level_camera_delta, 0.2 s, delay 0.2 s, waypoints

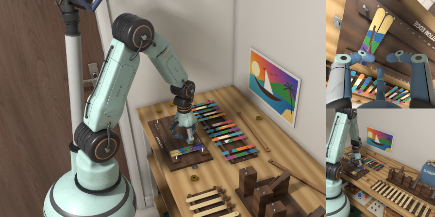R 16 861 1094, 0 100 0, -29 0 96, 30, tips 0 -23 133, 20 11 133, -20 11 133. Base. Camera 1691, -5 54 84, 100 10 0

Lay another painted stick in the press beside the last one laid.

R540500590501500500499t500501500i500500500m500500500 B499500500
